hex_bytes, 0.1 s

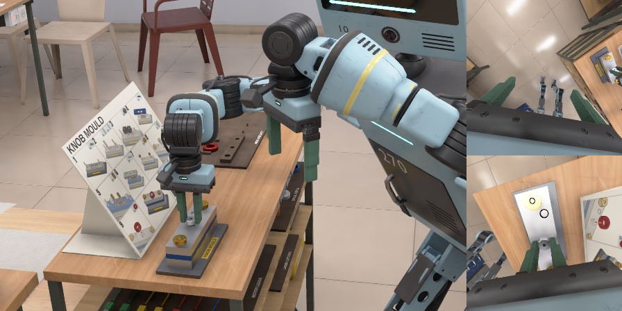R -138 834 1498, 0 100 0, -96 0 27, 22. L 69 555 1174, -1 100 0, -43 0 90, 110. Base. Camera 920, -2 42 91, 100 5 0

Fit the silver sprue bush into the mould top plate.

7FF800824800800800FF5800800800800800800000800800800
